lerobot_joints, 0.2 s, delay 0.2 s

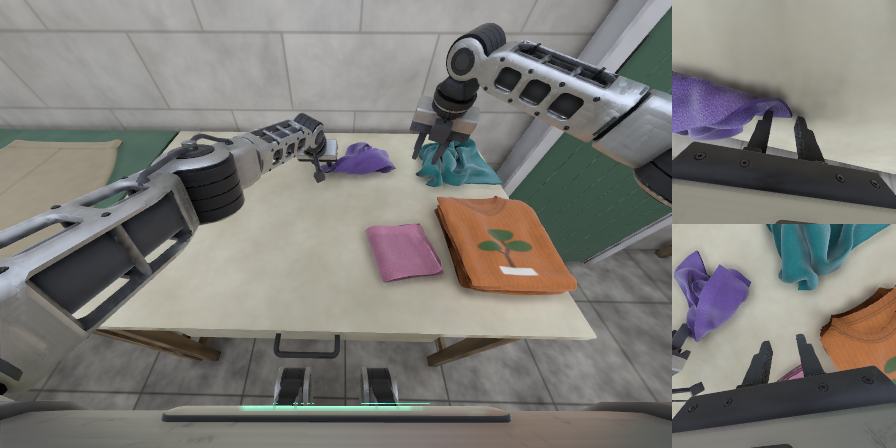R joints 82 37 -77 80 76 -89 -118, 563 -209 925, 18 0 -98, -35 -93 -6, 34. L joints 74 -6 -90 19 71 -42 28, 706 43 797, 56 -11 -82, 11 99 -6, 31. Torso joints 372. Base. Head 0 52. Camera 115 0 1238, 62 0 -79, 0 -100 0
{"right_j1.pos": 82.5, "right_j2.pos": 36.7, "right_j3.pos": -77.2, "right_j4.pos": 79.5, "right_j5.pos": 75.6, "right_j6.pos": -89.3, "right_j7.pos": -117.9, "right_grip.pos": 31, "left_j1.pos": 73.9, "left_j2.pos": -6.3, "left_j3.pos": -90.4, "left_j4.pos": 18.8, "left_j5.pos": 71.0, "left_j6.pos": -42.4, "left_j7.pos": 27.7, "left_grip.pos": 28, "t1.pos": 371.6, "forward.pos": 0.0, "left.pos": 0.0, "turn_left.pos": 0.0, "pan.pos": 0.1, "tilt.pos": 52.0}

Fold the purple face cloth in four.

{"right_j1.pos": 82.5, "right_j2.pos": 36.5, "right_j3.pos": -77.2, "right_j4.pos": 79.3, "right_j5.pos": 75.6, "right_j6.pos": -89.3, "right_j7.pos": -118.0, "right_grip.pos": 31, "left_j1.pos": 73.4, "left_j2.pos": -8.0, "left_j3.pos": -89.7, "left_j4.pos": 15.4, "left_j5.pos": 71.7, "left_j6.pos": -41.6, "left_j7.pos": 25.4, "left_grip.pos": 24, "t1.pos": 371.4, "forward.pos": 0.0, "left.pos": 0.0, "turn_left.pos": 0.0, "pan.pos": 0.1, "tilt.pos": 52.0}
